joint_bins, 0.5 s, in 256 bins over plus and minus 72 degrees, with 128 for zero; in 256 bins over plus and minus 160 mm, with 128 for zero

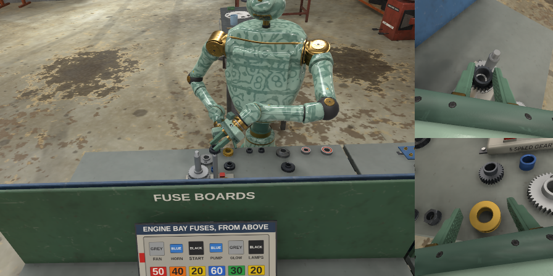R joints -16 39 -43 117 -4 -27 -144, 283 -103 35, 63 53 -57, 63 -77 -2, 77. L joints 70 22 -83 97 50 -51 -125, 539 -61 255, 56 -60 -57, -72 -69 2, 31. Torso joints 455. Base. Camera 1419 330 1018, -72 -35 -60, -40 92 -5

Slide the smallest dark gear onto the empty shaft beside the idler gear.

129 126 127 123 125 132 128 177 114 124 124 113 109 146 124 1 128 128 128 128
